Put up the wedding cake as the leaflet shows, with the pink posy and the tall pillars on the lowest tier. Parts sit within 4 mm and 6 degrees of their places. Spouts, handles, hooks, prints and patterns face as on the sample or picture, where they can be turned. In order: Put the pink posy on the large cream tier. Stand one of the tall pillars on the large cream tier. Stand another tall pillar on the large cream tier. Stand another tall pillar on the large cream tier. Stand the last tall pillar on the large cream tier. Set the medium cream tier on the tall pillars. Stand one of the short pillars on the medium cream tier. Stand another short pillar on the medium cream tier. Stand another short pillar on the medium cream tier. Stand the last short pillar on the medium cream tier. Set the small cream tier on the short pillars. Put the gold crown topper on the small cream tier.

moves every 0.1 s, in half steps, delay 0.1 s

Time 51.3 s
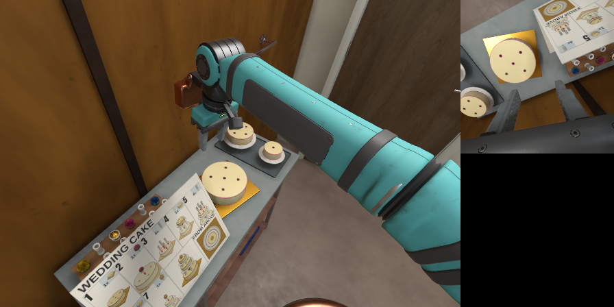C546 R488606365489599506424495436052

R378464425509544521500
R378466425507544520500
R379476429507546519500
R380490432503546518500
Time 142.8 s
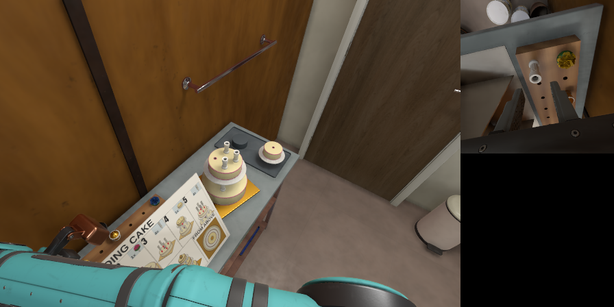C546 R417662303520594528418500557039

hold
R504520499
R504542499
R503556501
R503552501
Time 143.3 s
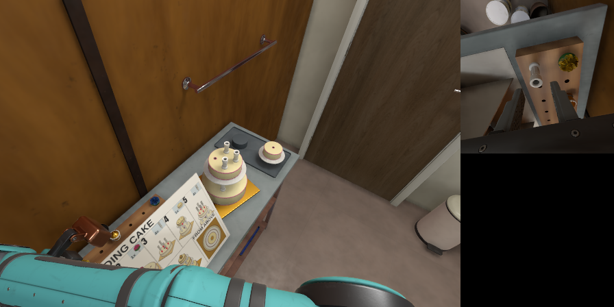C546 R417667302520594528418500557039

R503534501
hold
hold
R503498501500500500477
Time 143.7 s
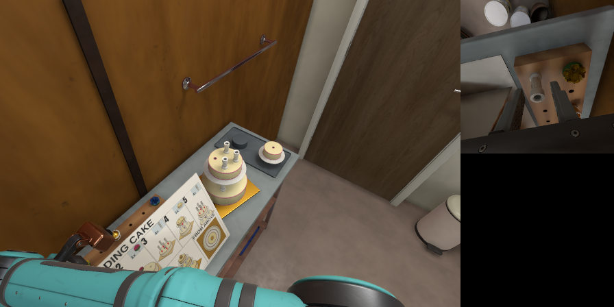C546 R417672302520594528418500557039

hold
hold
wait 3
R501476502499500503495
R501452502
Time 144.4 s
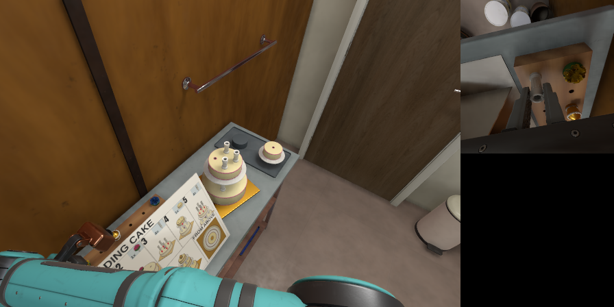C546 R417671303520594528418500557018

R503428501
R503418505500500500500
R509418528
R516422559
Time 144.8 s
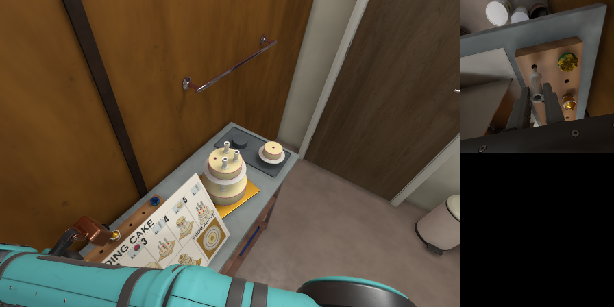C546 R417662303519594528418500557018

R528432592499500498500
R536440615
R544448624
R553450626
